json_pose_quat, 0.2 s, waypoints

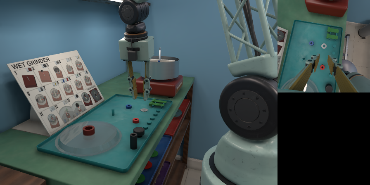R 444 -299 111, 0 -18 -98, -100 -3 0, 38. Base. Camera 118 536 408, 35 -88 -31, -93 -37 0
{"arm": {"position": [0.444, -0.299, 0.111], "rotation": [0.063, 0.714, -0.694, 0.062], "gripper": 0.038}, "base": [0.000, 0.000, 0.000]}

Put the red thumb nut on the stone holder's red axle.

{"arm": {"position": [0.440, -0.252, 0.090], "rotation": [0.059, 0.714, -0.695, 0.064]}}
